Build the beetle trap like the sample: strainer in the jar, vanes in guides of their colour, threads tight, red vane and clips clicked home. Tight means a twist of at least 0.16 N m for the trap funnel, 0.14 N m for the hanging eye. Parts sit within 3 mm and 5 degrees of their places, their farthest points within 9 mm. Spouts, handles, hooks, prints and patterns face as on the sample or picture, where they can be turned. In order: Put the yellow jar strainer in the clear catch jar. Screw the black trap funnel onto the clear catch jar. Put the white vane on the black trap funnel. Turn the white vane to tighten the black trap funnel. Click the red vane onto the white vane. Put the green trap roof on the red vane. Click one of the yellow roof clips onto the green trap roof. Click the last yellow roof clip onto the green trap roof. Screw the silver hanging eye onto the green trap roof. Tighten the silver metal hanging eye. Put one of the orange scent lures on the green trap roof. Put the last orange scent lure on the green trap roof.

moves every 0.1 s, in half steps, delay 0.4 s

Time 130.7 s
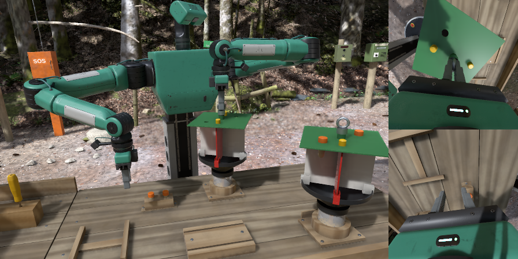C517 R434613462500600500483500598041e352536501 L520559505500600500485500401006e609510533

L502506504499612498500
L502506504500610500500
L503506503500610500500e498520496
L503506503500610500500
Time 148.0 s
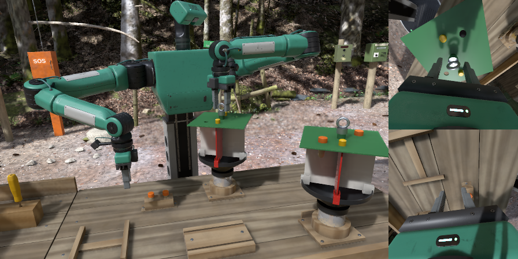C517 R434613462500600500483500598041e352536501 L520560505501600500567500425054e609503534

L501498502500384500500e493470508
L501500502498388501500
L502498504498406501500
L502498504500430500460e496480506
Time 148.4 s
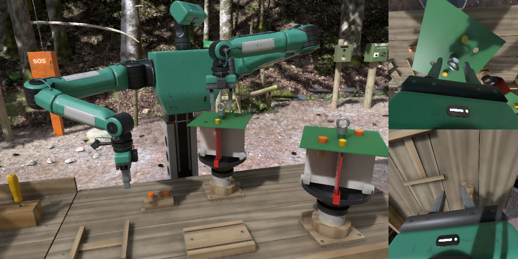C517 R434613462500600500483500598041e352536501 L521560505501600500600499505054e608497536

L502498504501462502460
L501498502500486500460
L503500501500498500478
hold
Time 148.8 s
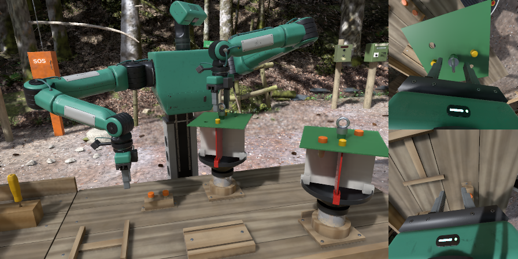C517 R434613462500600500483500598041e352536501 L520560505501600500565499576054e606491538

L502500504
hold
hold
L502502504500502500500
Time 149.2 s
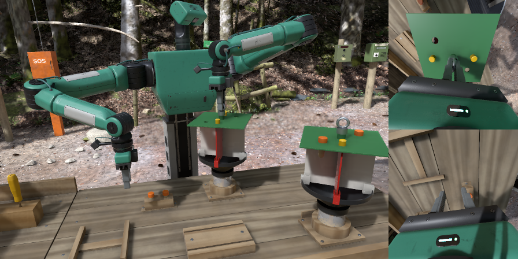C517 R434613462500600500483500598041e352536501 L520560505501600501551499586006e606489538

L502504504500510500500
L502506504500536500500
L503506501500566500500
L503506501500588500500e507528490
